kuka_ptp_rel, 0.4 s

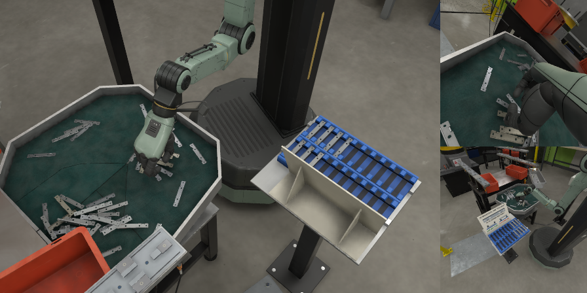R joints -32 0 114 0 -75 0, 488 280 28, 2 1 -100, 85 53 2, 6, tips 22 38 129, 24 75 131, 8 52 89, -13 48 80. Torso joints 452. Base. Camera 620 923 1010, -26 -52 -81, -89 45 -1

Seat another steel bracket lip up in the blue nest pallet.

PTP_REL {A1 -3.02, A2 -1.26, A3 -3.70, A4 -1.89, A5 5.44, A6 3.22}
GRIP(6.3)
